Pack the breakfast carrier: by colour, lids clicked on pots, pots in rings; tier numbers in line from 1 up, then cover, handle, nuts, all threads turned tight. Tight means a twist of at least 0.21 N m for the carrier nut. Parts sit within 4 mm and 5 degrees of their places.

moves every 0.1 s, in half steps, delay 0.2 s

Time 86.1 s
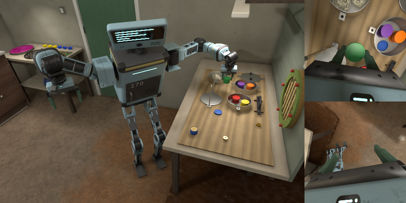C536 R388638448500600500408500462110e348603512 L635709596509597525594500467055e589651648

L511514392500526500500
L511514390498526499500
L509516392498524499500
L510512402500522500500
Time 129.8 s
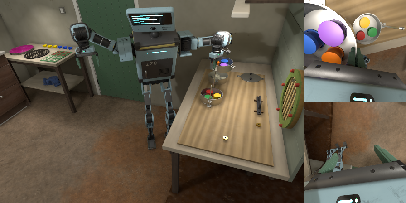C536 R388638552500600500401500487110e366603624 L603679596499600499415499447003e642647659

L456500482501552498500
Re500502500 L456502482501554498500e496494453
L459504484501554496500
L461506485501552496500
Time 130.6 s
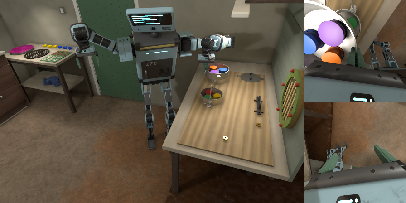C536 R388638552500600500401500487110e366603624 L584682590499600500403499524003e640647639

hold
hold
hold
L500498500497500497500
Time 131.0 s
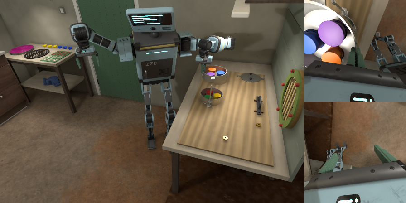C536 R388638552500600500401500487110e366603624 L582683589500600500407500536003e640647637

hold
L500496500
hold
hold
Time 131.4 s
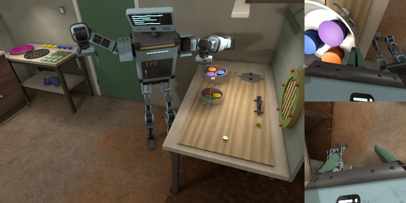C536 R388638552500600500401500487110e366603624 L582683589500600499407500536003e640647637

hold
L499510498499502498500
L497524497499504498500
L498536499
L499542498499500498500
L500538500499500498500
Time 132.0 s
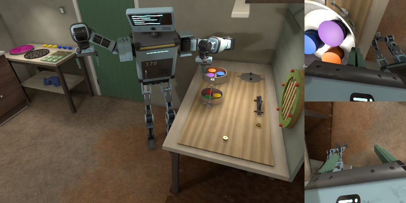C536 R388638552500600500401500487110e366603624 L581687589500600499407500538003e640649637

L500530500
L500522500
L500516500
L500508500
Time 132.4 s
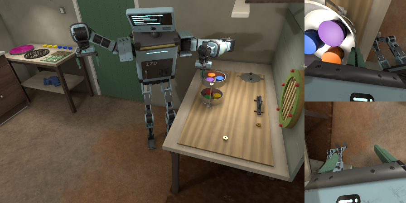C536 R388638552500600500401500487110e366603624 L581695589499600500408499538003e640651638

hold
hold
hold
hold
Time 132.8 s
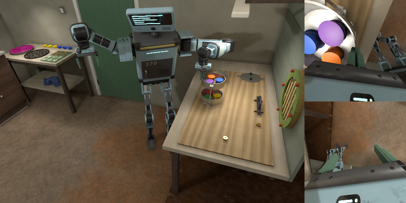C536 R388638552500600500401500487110e366603624 L581697589499600500407499538003e640652639

L500498500
L502502499
L502506501
L501508502
L500510500
L500510500
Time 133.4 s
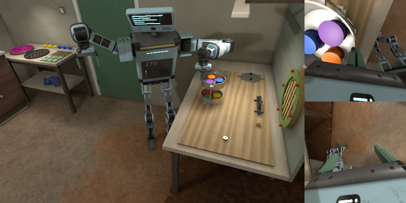C536 R388638552500600500401500487110e366603624 L581699589499600500408499538003e640652639

hold
hold
hold
hold
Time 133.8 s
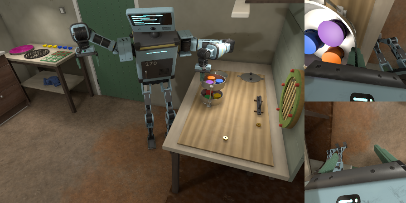C536 R388638552500600500401500487110e366603624 L581700589500600498407500538003e640652639

hold
L500498500
L501494502504500499500
L501488502506500498500e500490494
L500486500505500497500
L501486498
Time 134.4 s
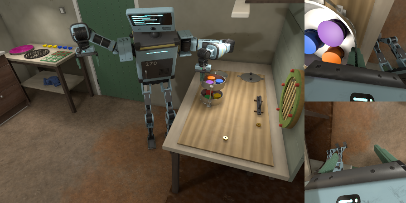C536 R388638552500600500401500487110e366603624 L581700589499600500408499538003e640652639

L500490500
L500492500499500498500
hold
hold
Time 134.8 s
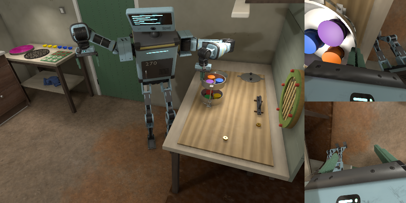C536 R388639552500600500401500487110e366603624 L581698589500600502407499538003e640651638

L502496499499500496500
hold
hold
hold
